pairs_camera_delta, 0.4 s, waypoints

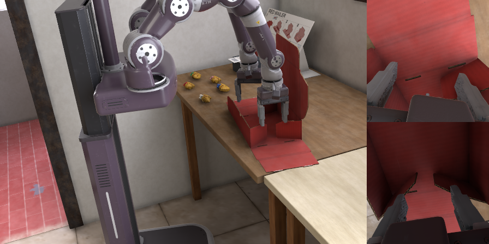R 311 -7 1495, 11 89 44, 98 -16 7, 70. L 276 -94 1738, 13 91 40, 92 4 -39, 94. Base. Camera 754, -11 -90 -43

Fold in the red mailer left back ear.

R: position x=+1 y=+9 z=+3 rotation rx=-0.4 ry=-0.3 rz=+1.1 grip=+1 | L: position x=+12 y=+16 z=-39 rotation rx=-0.8 ry=-14.8 rz=-6.5 grip=+1 | base forward=+0 left=+0 turn_left=+0.0
